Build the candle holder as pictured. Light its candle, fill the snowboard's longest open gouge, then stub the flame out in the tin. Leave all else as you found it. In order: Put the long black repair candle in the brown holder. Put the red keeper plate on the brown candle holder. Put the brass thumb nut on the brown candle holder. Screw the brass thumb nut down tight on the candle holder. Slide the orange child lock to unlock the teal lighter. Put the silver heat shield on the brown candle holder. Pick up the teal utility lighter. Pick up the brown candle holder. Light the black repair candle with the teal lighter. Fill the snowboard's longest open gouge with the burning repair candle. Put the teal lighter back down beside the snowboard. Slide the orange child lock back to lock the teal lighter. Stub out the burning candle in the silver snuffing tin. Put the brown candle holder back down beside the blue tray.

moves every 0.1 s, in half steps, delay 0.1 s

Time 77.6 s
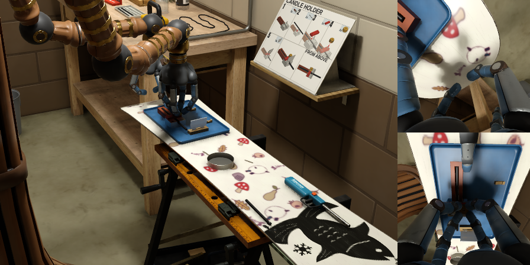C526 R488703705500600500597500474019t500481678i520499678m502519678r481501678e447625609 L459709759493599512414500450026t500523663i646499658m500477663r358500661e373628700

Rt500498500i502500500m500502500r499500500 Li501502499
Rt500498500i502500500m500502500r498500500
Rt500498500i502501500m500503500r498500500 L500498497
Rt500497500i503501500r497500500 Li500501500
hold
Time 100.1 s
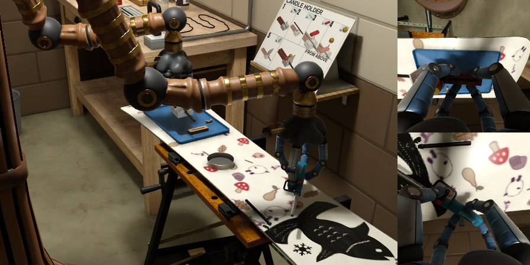C526 R575698588500600501546499589124t500428679i519500679m500571679r472500679e471630572 L484690700494599509403493522034t500528677i527503677m497474677r474496677e382630690

R488498499502586501500 L537498414511494505500i485486492m512517491e564480497
R486498500502586501500 L536498412511494505500e570478491
R481500496499584502500 L535498417511494505500e575476488
R472504495500584500500 L535498420511494505500i485486492m513517491
R467506494500586500500 L532498425511494505500
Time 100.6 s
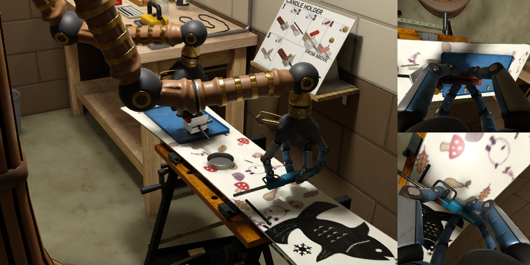C526 R571699588500600501596500527124t500428679i519500679m500571679r472500679e468631574 L494691677486597521403483515034t500528677i527503677m497474677r474496677e400625688

R463506493500586500500 L523498440507496505500
R463506493500584500500 L515496462502498501500t499487494m514517490r515516492
R463508493502584501500 L506496485
R464506496502584501500 L500496497498500499500
R464508502500578500500 L496498502
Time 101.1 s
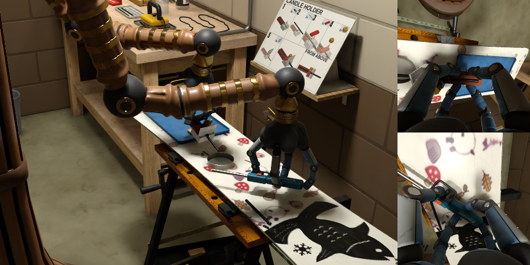C526 R562702586501600501586500448124t500428679i519500679m500571679r472500679e459634572 L499690666482595526403479511034t500528677i527503677m497474677r474496677e413620683

R467510506500570500500
R472512515500552500500
R479512519502534501500
R490506515502518501500
hold
